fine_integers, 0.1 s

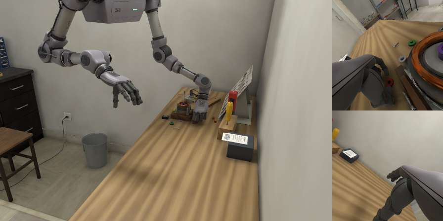R 323 -291 287, 35 -8 -93, 93 13 34, 96, tips 15 -12 123, 26 105 124, 5 106 125, -16 106 122, -40 102 103. L 383 240 2, 0 0 -100, -26 96 0, 17, tips 15 -24 108, 23 -69 110, 5 -43 74, -11 -40 66, -27 -38 59. Base. Camera 926 -951 658, -49 77 -41, 84 55 3
32263,-29128,28696,18691,21024,2534,9600,1503,-1205,12306,2592,10542,12444,500,10633,12532,-1610,10618,12174,-3972,10202,10318,38284,24046,247,4153,-31112,-55,1670,1526,-2424,10840,2286,-6855,10959,500,-4332,7420,-1130,-3998,6580,-2706,-3770,5944,0,0,0

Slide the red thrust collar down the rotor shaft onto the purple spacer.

32255,-29121,28693,18692,21028,2535,9600,1499,-1201,12307,2592,10539,12445,500,10631,12533,-1610,10615,12175,-3972,10200,10320,38259,24048,-33,4156,-31119,-70,1709,1523,-2432,10839,2301,-6860,10956,500,-4333,7431,-1134,-3997,6591,-2716,-3790,5943,0,-11,-1
